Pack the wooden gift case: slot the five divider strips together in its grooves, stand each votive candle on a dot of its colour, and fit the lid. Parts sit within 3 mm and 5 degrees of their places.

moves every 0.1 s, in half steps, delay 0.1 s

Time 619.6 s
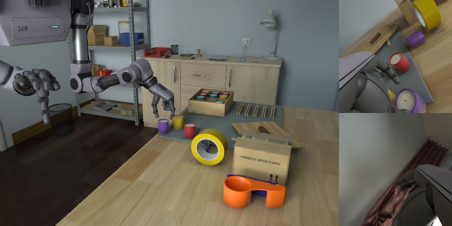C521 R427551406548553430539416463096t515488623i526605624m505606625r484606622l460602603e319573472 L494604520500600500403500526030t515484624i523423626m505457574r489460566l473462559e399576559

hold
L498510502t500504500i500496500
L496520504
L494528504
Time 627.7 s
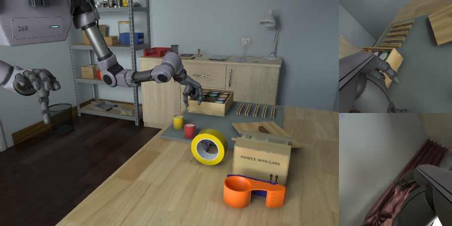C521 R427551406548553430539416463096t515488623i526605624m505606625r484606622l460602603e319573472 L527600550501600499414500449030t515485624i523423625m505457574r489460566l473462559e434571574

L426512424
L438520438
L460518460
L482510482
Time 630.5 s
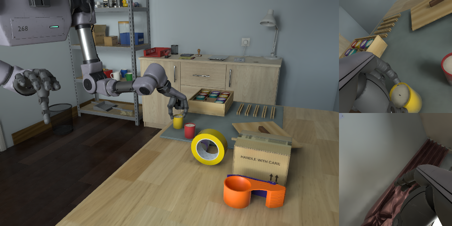C521 R427551406549553430539416463096t515488623i526605624m505606625r484606622l460602603e319573472 L509607533499600500413500450024t514481624i523427625m505456569r489460561l473462556e416575556

L510404512
L530426538t504481496m500500497r500499497l500499498
L552464566
L566488584m500500497r500499498l500499498
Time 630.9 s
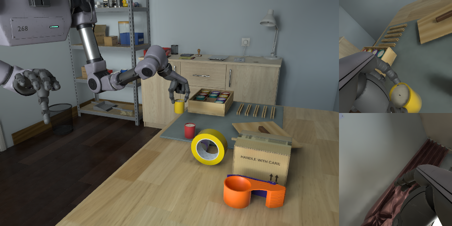C521 R427551405549553430539416463096t515488623i526605624m505606625r484606622l460602603e319573472 L512590536500600500413500450024t513481624i523427625m505456566r488459558l473462554e423574557

L568496588
L568502586
L568502586m500499499r500498499l500499499
L566500586
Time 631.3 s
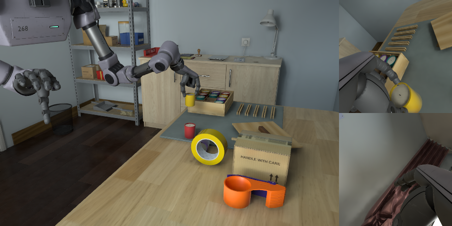C521 R427551406549553431539416463096t515488623i526605624m505606625r484606622l460602603e319573472 L526589553499600500414499450024t514481624i523427625m505456563r488458556l473461552e437569578

L566500586
L566502586
L564502582
L556504570
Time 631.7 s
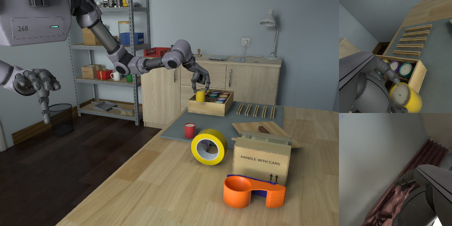C521 R427551406549553431539416463096t515488623i526605624m505606625r484606622l460602603e319573472 L540589571499600500414499450025t514481624i523427625m505455563r488457556l472460551e446559595

L546508556
L526508532
L508504510500500498500
hold
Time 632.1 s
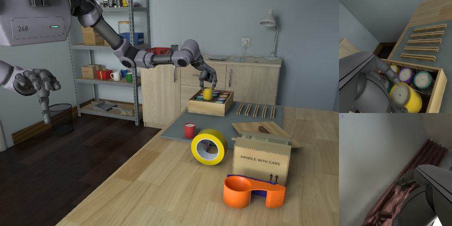C521 R427551406549553431539416463096t515488623i526605624m505606625r484606622l460602603e319573472 L549591583499600500414499450025t514481624i523427625m505455563r488457556l472460551e451553600

hold
L500514500
L502530500498500500500
L500546500
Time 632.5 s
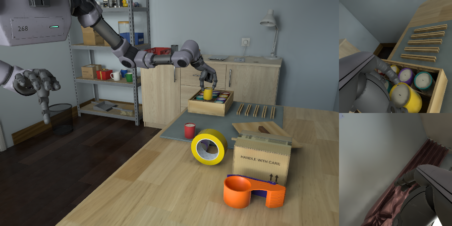C521 R427551406549553430539416463096t515488623i526605624m505606625r484606622l460602603e319573472 L549592583500600500414500450025t514481624i523427625m505455563r488457556l472460551e451554600

L500552500
L500550500
L500542500
L502530500
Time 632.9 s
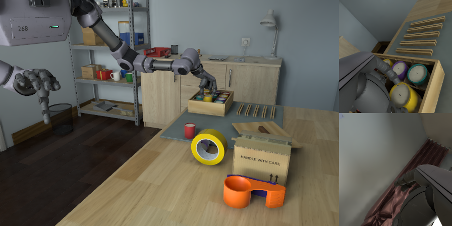C521 R427551406549553430539416463096t515488623i526605624m505606625r484606622l460602603e319573472 L549602583500600499414499450025t514481624i523427625m505455563r488457556l472460551e449557597

L500522500
L500512500
L500506500
hold
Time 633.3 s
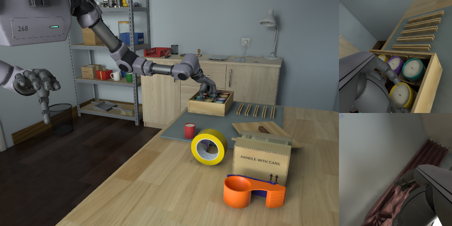C521 R427551406549553430539416463096t515488623i526605624m505606625r484606622l460602603e319573472 L549607583500600499414499450025t514481624i523427625m505455563r488457556l472460551e448558595

L502500500
Lt504481496
hold
Lt504485498i499514497
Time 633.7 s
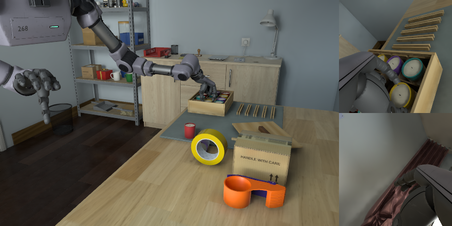C521 R427551406549553430539416463096t515488623i526605624m505606625r484606622l460602603e319573472 L549607583500600499414499450025t514481624i523427625m505455563r488457556l472460551e449558594

Lt501495499i500505499
Lt499500500i500499500
Lt499500500
Lt499501500
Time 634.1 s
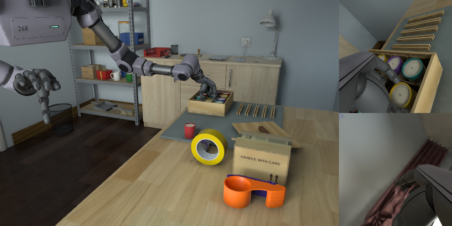C521 R427551406549553430539416463096t515488623i526605624m505606625r484606622l460602603e319573472 L549607583500600499414499450027t514482624i523425626m505455563r488457556l472460551e449558594

Lt500501500i500499500
Lt500502500i500498500
hold
L500498500t500502500
L500488500t501503500
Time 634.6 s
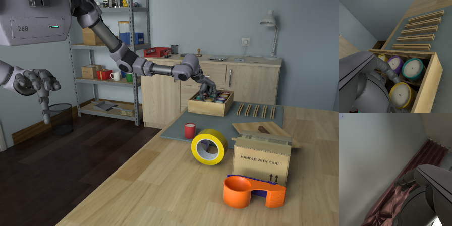C521 R427551406549553430539416463096t515488623i526605624m505606625r484606622l460602603e319573472 L549607583500600499414499450029t514483624i523424626m505455563r488457556l472460551e449558595

L498476498
L494460486t501500500m500500502r500501502l500501501
L486454466m500501506r500501505l500501504
L476468434r500501505l500501504
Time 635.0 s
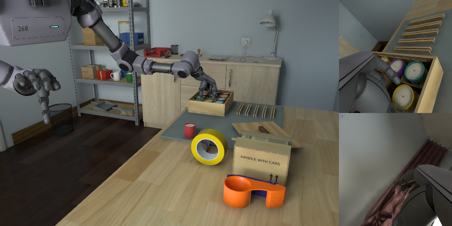C521 R427551406549553430539416463096t515488623i526605624m505606625r484606622l460602603e319573472 L549604582500600499414500450031t514486624i523423626m505455563r488457556l472460551e449557596

L466490410m500500506r500501505l500501505
L460504396m500500506r500501505l500501504
L460506392r500501504l500501504
L460506396m500500503r500501503
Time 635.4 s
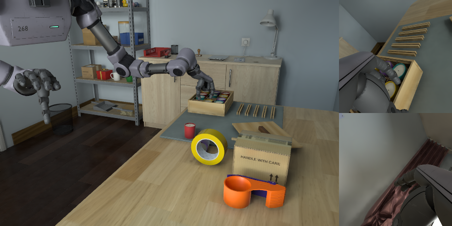C521 R427551406548553430539416463096t515488623i526605624m505606625r484606622l460602603e319573472 L544598568500600499414500450030t515485624i523423626m505456570r488458562l473462556e446563586

L462506396r500501502
L462506396m500500501
L460506394
L460506396502500500500
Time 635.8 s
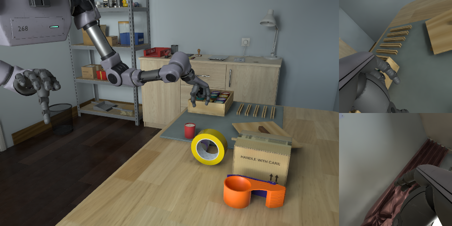C521 R427551406548553430539416463096t515488623i526605624m505606625r484606622l460602603e319573472 L535599547500600499414500450030t515485624i523423626m505456574r489460566l473462559e440569565

L460506396
L462508396
L462508398
L468516414
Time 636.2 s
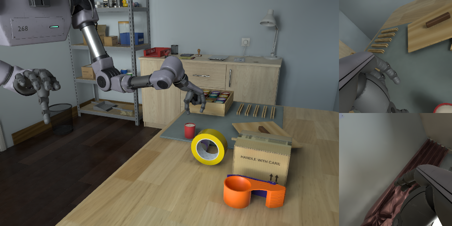C521 R427551406548553430539416463096t515488623i526605624m505606625r484606622l460602603e319573472 L526601523500600500414500450030t515485624i523423626m505456574r489460566l473462559e433570545

L474520434
L486516464
hold
hold
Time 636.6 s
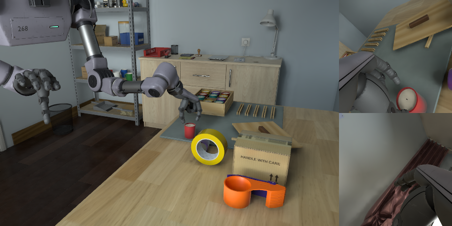C521 R427551406548553430539416463096t515488623i526605624m505606625r484606622l460602603e319573472 L520604509500600500414500450030t515485624i523423626m505456574r489460566l473462559e428568534

hold
hold
hold
L500500502
hold
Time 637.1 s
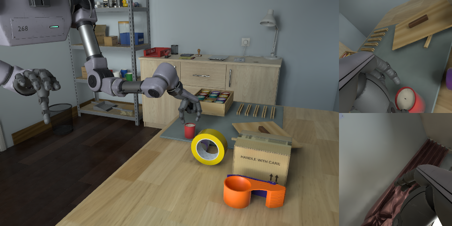C521 R427551406549553430539416463096t515488623i526605624m505606625r484606622l460602603e319573472 L521604508500600500414500450030t515485624i523423626m505456574r489460566l473462559e428568534

hold
hold
L498510500t500503500i500496500
L498520500
L498526500
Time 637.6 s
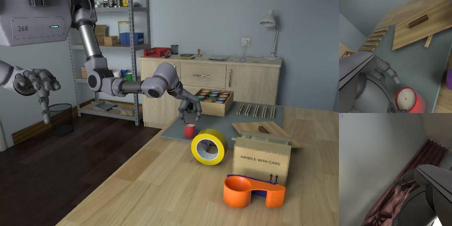C521 R427551406549553430539416463096t515488623i526605624m505606625r484606622l460602603e319573472 L521604509500600500414500450031t515485624i523423626m505456574r489460566l473462559e428568535

L498526500
L500516500
L500508500
hold
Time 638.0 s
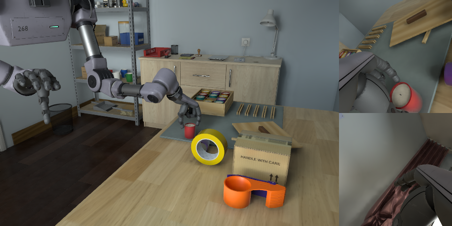C521 R427551406549553430539416463096t515488623i526605624m505606625r484606622l460602603e319573472 L520609509500600500414500450034t514487624i524420626m505456574r489460566l473462559e427568535

hold
Lt501497500i500502500
Lt501494500i500505500
hold
Lt500496500i500505500
Lt500501500i500505500
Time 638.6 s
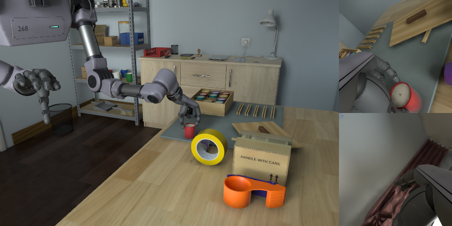C521 R427551406549553430539416463096t515488623i526605624m505606625r484606622l460602603e319573472 L520609509500600500414500450028t515483624i523423626m505456574r489460566l473462559e427568535

Li500502500
Lt500494499i499506499m500500499r500500499l500500499
Lt501486498i499512497m500500497r500500497l500500497
L500494500t501481497i498518496
L500464500m500500497r500500497
